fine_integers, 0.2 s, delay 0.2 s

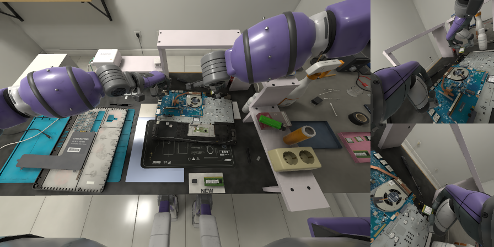R 529 -140 90, -5 -37 -93, 100 -6 -3, 20, tips 17 31 106, 18 61 108, 3 70 120, -13 61 112. L 530 83 79, 10 -27 -96, -80 54 -24, 5, tips 17 -32 106, 18 -62 107, 7 -43 74, -10 -40 66. Base. Head 0 63. Camera 167 0 499, 45 0 -89, 0 -100 0
52929,-13956,8983,20838,19772,-4241,2004,1721,3078,10614,1847,6136,10764,339,7028,12010,-1288,6070,11185,52979,8326,7900,14106,-27255,4531,522,1717,-3219,10629,1793,-6166,10738,650,-4315,7373,-983,-4006,6598,0,0,0,-12,10988

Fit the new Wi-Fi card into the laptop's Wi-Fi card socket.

52742,-13962,9067,20833,19759,-4210,423,1768,3337,10473,1886,5835,10621,350,6991,12001,-1285,6056,11177,52813,8306,8018,14117,-27277,4551,510,1704,-3278,10550,1775,-6176,10742,643,-4325,7339,-983,-4017,6653,1520,9,-1,-20,10968
